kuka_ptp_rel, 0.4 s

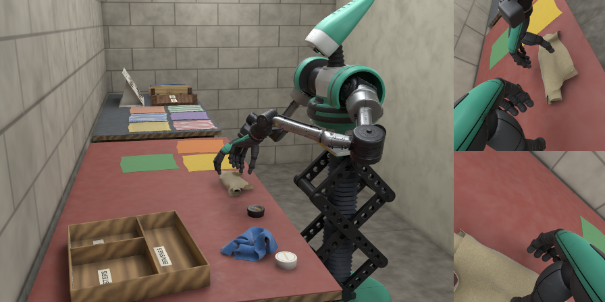R joints 33 20 -53 113 4 -92 56, 449 -10 61, 1 1 -100, 100 -1 1, 73, tips 15 3 124, 21 91 125, 4 91 125, -13 91 121, -28 93 108. L joints 33 66 -33 123 78 -62 -31, 428 184 135, 17 7 -98, -34 94 1, 50, tips 15 -14 125, 21 -80 126, 4 -79 125, -13 -80 122, -27 -82 109. Torso joints 277. Base. Camera 742 1686 641, -16 -95 -28, -99 16 0

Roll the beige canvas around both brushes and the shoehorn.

R: PTP_REL {A1 -0.46, A2 0.08, A3 -0.29, A4 -0.67, A5 -0.45, A6 1.01, A7 0.23}
R: GRIP(73.4)
L: GRIP(50.2)
